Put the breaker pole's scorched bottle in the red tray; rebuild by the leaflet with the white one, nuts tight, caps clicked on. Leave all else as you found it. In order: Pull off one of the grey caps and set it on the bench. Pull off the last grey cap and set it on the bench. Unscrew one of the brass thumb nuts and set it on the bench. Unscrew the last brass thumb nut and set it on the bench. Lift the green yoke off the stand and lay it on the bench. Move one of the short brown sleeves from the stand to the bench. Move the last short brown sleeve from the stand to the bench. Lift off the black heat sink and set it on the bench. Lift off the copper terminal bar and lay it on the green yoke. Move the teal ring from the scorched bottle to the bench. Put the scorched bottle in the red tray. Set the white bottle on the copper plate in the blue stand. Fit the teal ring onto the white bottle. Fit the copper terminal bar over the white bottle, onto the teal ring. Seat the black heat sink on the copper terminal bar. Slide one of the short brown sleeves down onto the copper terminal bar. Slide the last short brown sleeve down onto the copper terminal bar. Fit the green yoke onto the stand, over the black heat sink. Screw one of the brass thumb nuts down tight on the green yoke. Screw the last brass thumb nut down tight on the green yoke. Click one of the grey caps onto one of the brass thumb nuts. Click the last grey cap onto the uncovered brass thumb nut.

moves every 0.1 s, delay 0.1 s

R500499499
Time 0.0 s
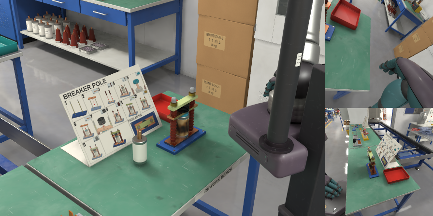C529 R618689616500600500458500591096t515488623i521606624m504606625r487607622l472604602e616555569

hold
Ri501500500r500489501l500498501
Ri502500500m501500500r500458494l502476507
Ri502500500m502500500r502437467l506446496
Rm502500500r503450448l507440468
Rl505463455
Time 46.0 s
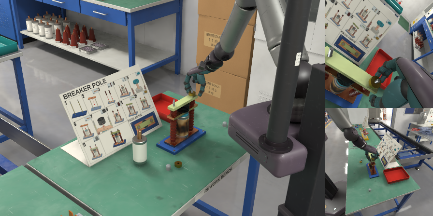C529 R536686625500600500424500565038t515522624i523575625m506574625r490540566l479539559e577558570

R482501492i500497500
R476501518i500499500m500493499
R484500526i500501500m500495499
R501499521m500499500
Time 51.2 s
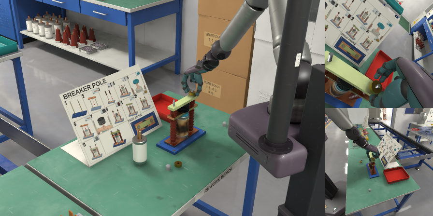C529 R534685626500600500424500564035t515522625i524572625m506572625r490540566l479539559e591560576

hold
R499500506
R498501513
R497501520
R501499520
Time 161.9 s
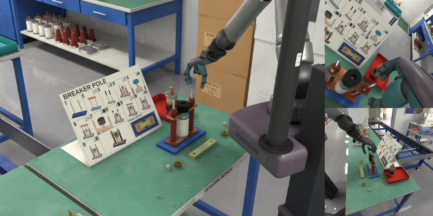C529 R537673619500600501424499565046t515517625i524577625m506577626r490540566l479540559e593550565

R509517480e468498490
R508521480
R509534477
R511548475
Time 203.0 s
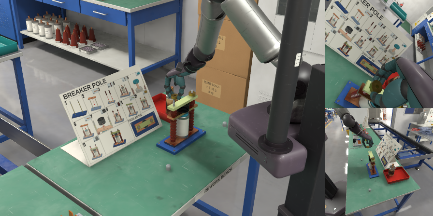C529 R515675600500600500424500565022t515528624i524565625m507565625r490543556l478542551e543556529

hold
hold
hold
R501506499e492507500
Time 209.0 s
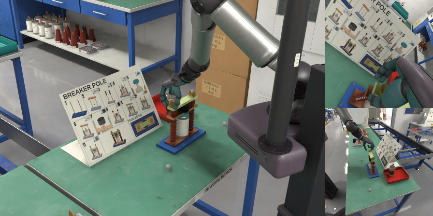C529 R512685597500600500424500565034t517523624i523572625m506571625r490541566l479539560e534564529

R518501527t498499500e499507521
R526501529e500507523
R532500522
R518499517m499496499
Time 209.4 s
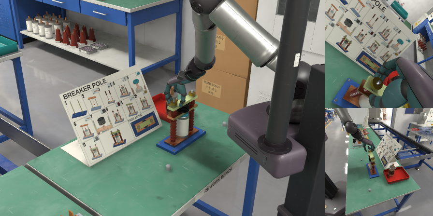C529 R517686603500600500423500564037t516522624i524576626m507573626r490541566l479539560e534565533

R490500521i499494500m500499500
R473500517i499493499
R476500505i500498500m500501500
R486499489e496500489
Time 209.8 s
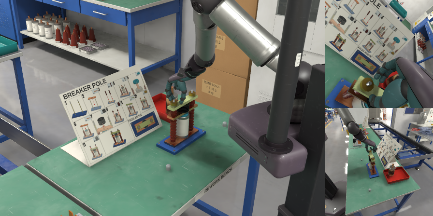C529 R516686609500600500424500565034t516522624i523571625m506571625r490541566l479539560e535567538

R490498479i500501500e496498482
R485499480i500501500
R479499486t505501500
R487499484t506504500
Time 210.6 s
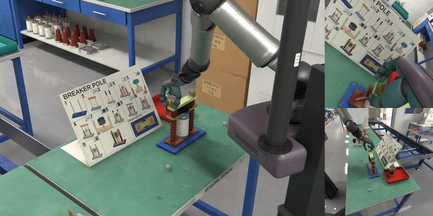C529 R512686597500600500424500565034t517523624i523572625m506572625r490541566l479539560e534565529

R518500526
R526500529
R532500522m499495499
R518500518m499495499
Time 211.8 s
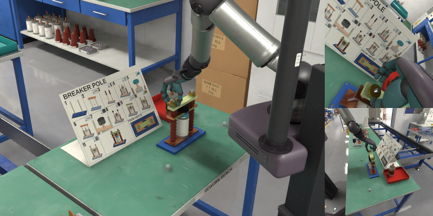C529 R512686604501600500424501565040t511517624i523572625m506572625r490541566l479539560e534567534

R507499472t506507500e499495479
R522499471t504508500e499495479
R522499487t500502500
R512499508t498500500
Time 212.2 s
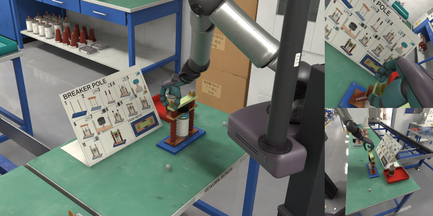C529 R512686597500600500424500565034t518523624i523572625m506572625r490541566l479539560e533565528

R506500523t498499500
R505500524m499498500
R505500516t499499500
hold
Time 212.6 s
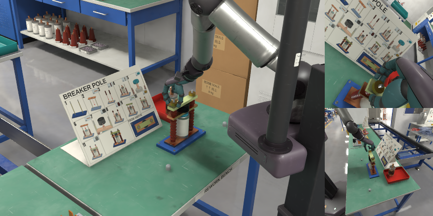C529 R514686603500600500424500565035t516523624i523572625m506572625r490541566l479539560e533566532

hold
hold
hold
R494499500
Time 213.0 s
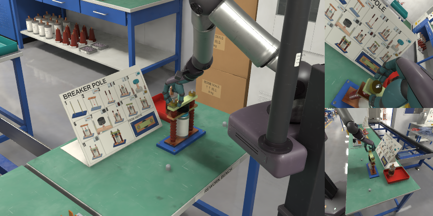C529 R514686603500600500424500565035t515522624i523572625m506572626r490541566l479539560e534566533

R487499500
R480499499
R481499497
R497499482e498499485
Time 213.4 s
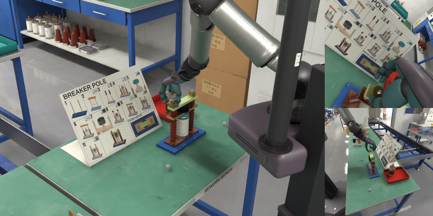C529 R510686603501600500424500565039t514518625i523572625m506572626r490541566l479539560e533566533

R516499469t501506500e499495477
R523499478
R519499498t500501500
R517500520
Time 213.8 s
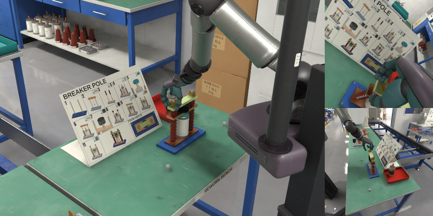C529 R513686596500600500424500565035t515523625i523572625m506573626r490541566l479539560e533565527

R522501530
R530500526
R528500518m500495498e502505517
R504500518m500498499e498507511
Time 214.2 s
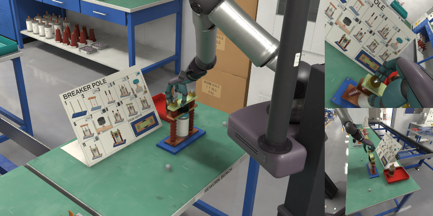C529 R519686604500600500423500564038t515522625i524577626m506572626r490541566l479539560e534566534

R478500521i500493500e495510509
R471499512i500496500m500501501
R482499497i500499500
R491499483i500501500
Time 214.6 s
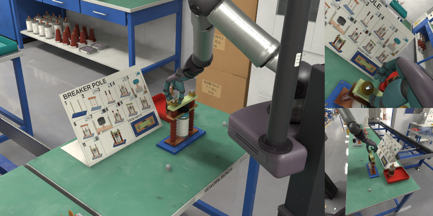C529 R514686610500600500424501565034t515522625i524571625m506572625r490541566l479539560e533568537

R489499478
R481499482t504500500
R480499486t506502500
R496499478t507505500e498497483
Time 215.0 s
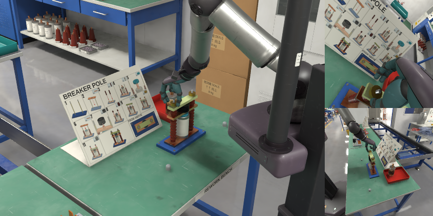C529 R511686604501600500424501565041t511516625i524572625m506572626r490541566l479539560e533567533

R516499469t505508499e499495477
R523499478t501504499e500496485
R519499498t499501500
R517500519t498499500
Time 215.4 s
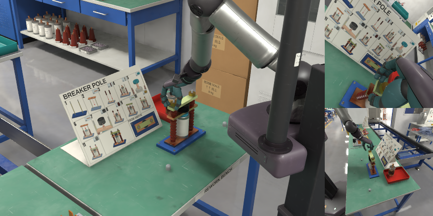C529 R513686597500600500424500565034t517523624i524572625m506573626r490541566l479539560e533566527

R522501529m500498499
R530500526m499497499
R528500519m499495498
R504499519m499498499e500506513
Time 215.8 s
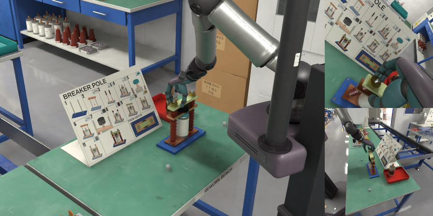C529 R519686604500600500423500564038t516522624i525577626m506572625r490541566l479539560e533566533

R478500521i499493499e496510509
R471499511i499495499
R482500497i500499500m500501501
R491499483
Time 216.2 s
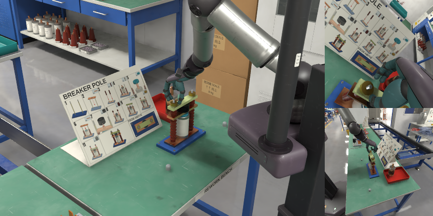C529 R514686609500600500424501565035t515522624i523571625m506571625r490541566l479539560e533568537

R489499478i500501500
R481499482
R479499487t505503501
R496499479t506506500e498497483
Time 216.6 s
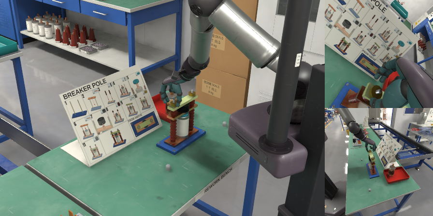C529 R511686604501600500424501565041t512516624i524571625m506572626r490541566l479539560e533567533

R517499469t504508500e499494477
R524499477
R519498498t499500500
R516499519
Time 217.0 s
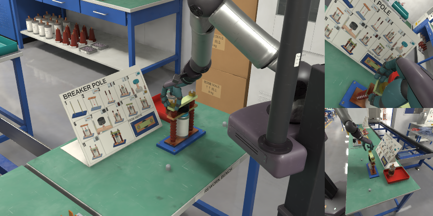C529 R513686596500600500424500565034t517523625i524572625m506573626r490541566l479539560e532566527

R522500530m500498499
R530500526m500496499
R528500519
R504499519e498507512
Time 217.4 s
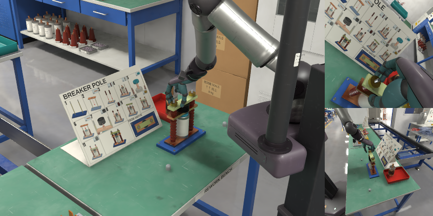C529 R519686604500600500423500564038t516522625i525578626m507572625r490541566l479539560e533567533

R479500521i499492500m499500500
R471499512i500496500m500501500
R482500496i500499500m500501500
R497498483i500501500
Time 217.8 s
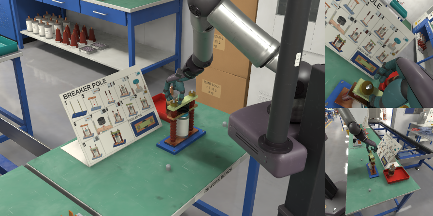C529 R514686610501600500424501565034t515522625i524571626m506572625r490541566l479539560e533569537

R503497479500496501500
R502498483500478501500e502500505
R501499491500456500500e503508524
R502499497500439500500e503516539
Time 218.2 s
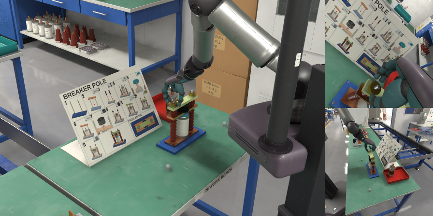C529 R514686604500600500417500555035t515522625i524572626m506572625r490541566l479539560e533567534

R503499500500435500500t500506500i500494500m500495500
R505500500499451501500
R504501499t500501500i500494500m500495500
R503501499i500494500m500495500
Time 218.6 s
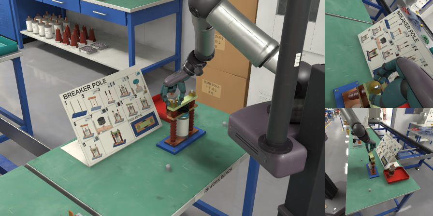C529 R514686604500600500400500495027t516525625i524566626m506568625r490541566l479539560e534572546

R502501499500497500500i500497500m500495500
Ri500499499m500495500
Rt500507499i499495499m500498499
Rt501518495i499490497m499494497r500500498l500501498
Rt502527491i498485495m499489494r500500497l501500497
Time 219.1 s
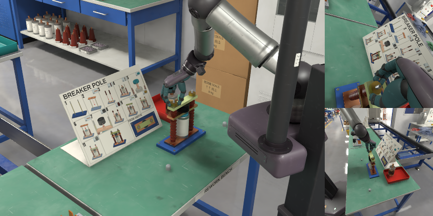C529 R514686604500600500401500490024t515526625i524564626m506564625r490541566l479539559e534573548

Rt502524492l501500497
Rt502518495i498488496m500492497r500500497l501500498
Rr500500497l500500498
Rt502519494m500492497l500500498
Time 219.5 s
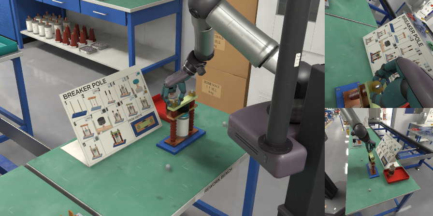C529 R514687604500600500400500490021t515527624i525563625m506563624r490540562l479539556e534573548

R502499500500511500500t503524492i497486495m500490496r500500497l500500498
R501499500500532500500t503526491i497484495m500488495l500501498
R501499500500551500500i497484494r500501497l500501498e497484467
R501499499500563500500t503519494i497488496m500493497l500501498
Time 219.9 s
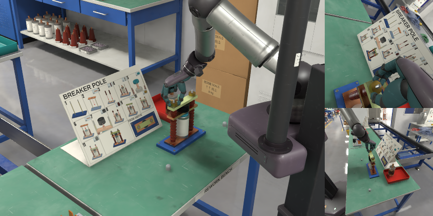C529 R514687604500600500401500517020t513527624i525563625m506562624r490541558l479540553e534571543

R502499499500567500500t505518494e494486452
R502499500500568500500t507522493i497489496m499492497r499501499l500501499
R503499499500569500500t509525492i498488496m499491496l500501499
R502499499501569500500t510528490i498486495m499489495r500501499
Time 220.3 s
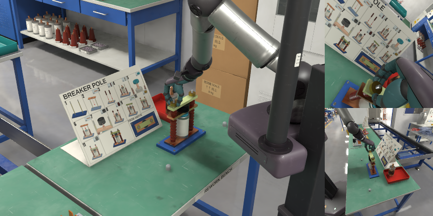C529 R514687604500600499432500573020t511527624i524562625m506562624r490542557l478541551e533567533

R502499499501569500500r500501499
R502499499501569500500t512527490
R502499498500558500500t515527490e498502500
R502499497500538499500
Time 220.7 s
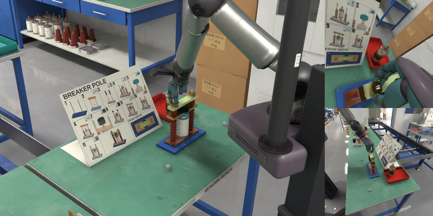C529 R514687604499600500501500600018t506528623i525561625m506562624r490543556l478542551e533565524

Rt519526491i496486495
hold
Rt521526491i495484494
hold
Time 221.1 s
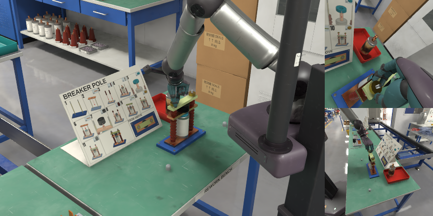C529 R515687604500600501524499597017t506530623i526562625m506562624r490543556l478542551e532566525

R500498499t516519495i496488496m500492497
R500497499t506507499i499496499m500497499
R500496499t500499500i501501500m500501500
Rt500497500i500503500m500503500
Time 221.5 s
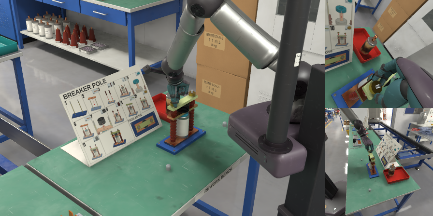C529 R515687604500600501524499597019t506530623i526563626m506563625r490543556l478542551e532566525

R501496500t501495500i500504500m500504500
R501490499t505492501i499508500m500508500r500500503l500499504
R501481497t507494501i498508499m501508500r500499504l500499503
R500471491500496501500t507497501i498504499m501504500r500498507l501498506
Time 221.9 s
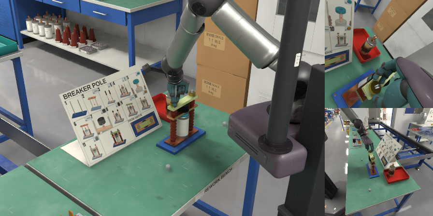C529 R514685603500600500524500597033t508523623i526570626m506570625r490542558l478541553e533565525

R499466482500490500500i499500500r500499504l500499503
R498472470500484500500m500499500r500501503l500500503
R497482461500479500500t501501500r500500502l500500502
R497498461500477500500r500500502
